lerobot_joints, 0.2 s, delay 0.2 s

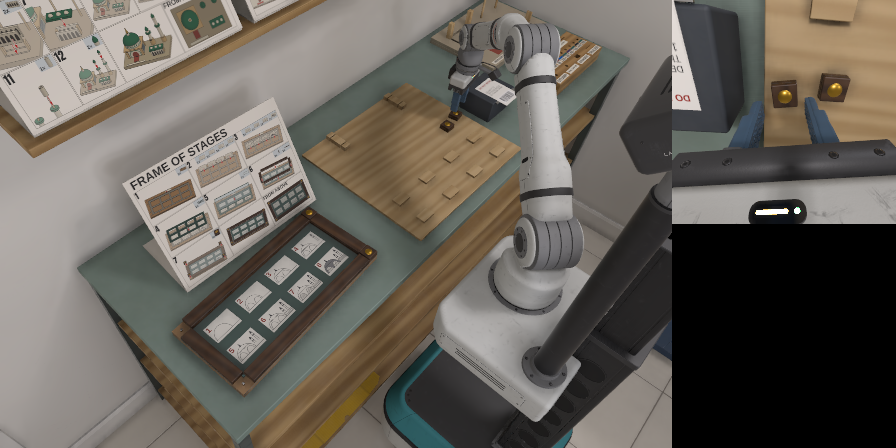R joints 41 50 75 0 55 -51, 554 -433 64, 1 0 -100, -16 99 0, 44. Torso joints 490. Base. Camera -80 797 1129, 42 -46 -78, -72 -69 2
{"j1.pos": 41.3, "j2.pos": 50.0, "j3.pos": 75.1, "j4.pos": 0.1, "j5.pos": 54.6, "j6.pos": -50.6, "grip.pos": 40, "t1.pos": 489.8, "forward.pos": 0.0, "left.pos": 0.0, "turn_left.pos": 0.0}

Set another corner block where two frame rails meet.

{"j1.pos": 41.1, "j2.pos": 51.6, "j3.pos": 75.7, "j4.pos": 0.1, "j5.pos": 52.4, "j6.pos": -50.4, "grip.pos": 40, "t1.pos": 489.8, "forward.pos": -0.1, "left.pos": 0.0, "turn_left.pos": 0.0}
